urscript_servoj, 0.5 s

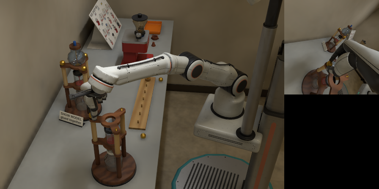R joints -59 51 31 -88 131 47, 539 520 330, 3 -4 -100, 73 -68 5, 10, tips 21 43 177, 22 86 178, 10 63 99, -14 59 88, -30 57 80. Torso joints 471. Base. Camera -103 1466 1244, 32 -74 -59, -92 -40 -1
servoj([-1.0327, 0.8942, 0.5412, -1.5312, 2.2927, 0.8122])
rq_move(236)
set_thumb([0.021, 0.043, 0.177])
set_index([0.022, 0.086, 0.178])
set_middle([0.010, 0.063, 0.099])
set_ring([-0.014, 0.059, 0.088])
set_little([-0.030, 0.057, 0.080])
set_torso([0.471])
set_base([0.000, 0.000, 0.0000])

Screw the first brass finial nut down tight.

servoj([-1.0324, 0.8971, 0.5347, -1.5341, 2.2952, 0.8093])
set_thumb([0.006, 0.045, 0.177])
set_index([0.037, 0.085, 0.178])
set_middle([0.010, 0.063, 0.098])
set_little([-0.030, 0.057, 0.079])
